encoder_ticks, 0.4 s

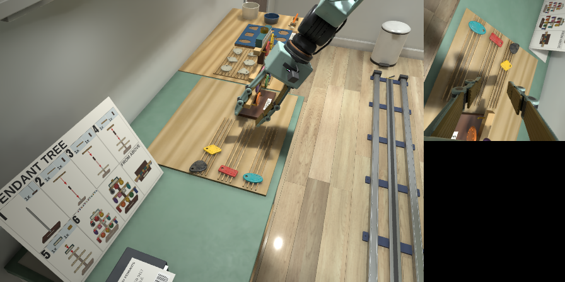R joints 21 40 109 62 30 -12, 843 -146 982, 38 33 -86, 79 36 49, 71. Torso joints 160. Base. Camera 479 644 1656, 40 -61 -68, -84 -55 0
2283,2503,3292,2757,2389,1907,71,160,0,0,2048

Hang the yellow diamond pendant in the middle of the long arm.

2181,2541,3177,2400,2409,2333,71,160,0,0,2048
